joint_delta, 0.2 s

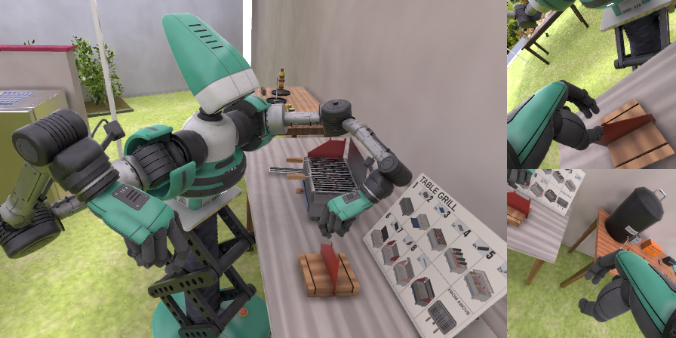R joints 141 102 -87 107 -73 100 167, 345 -457 365, 0 0 -100, 91 42 0, 32, tips 15 23 124, 24 71 126, 6 71 125, -10 41 66, -21 40 60. L joints 111 20 -105 71 145 -88 -96, 469 9 178, -5 -3 -100, 79 62 -6, 20, tips 15 -29 124, 24 -64 125, 6 -64 125, -10 -40 66, -22 -39 59. Torso joints 225. Base. Camera 666 -682 709, -49 74 -45, 83 56 2

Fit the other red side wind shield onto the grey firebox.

Rt500500500m500499500r500500500l500500500 L492503499506494507498499t500501500i500500500m499500500r500500500l500500500 B500500500
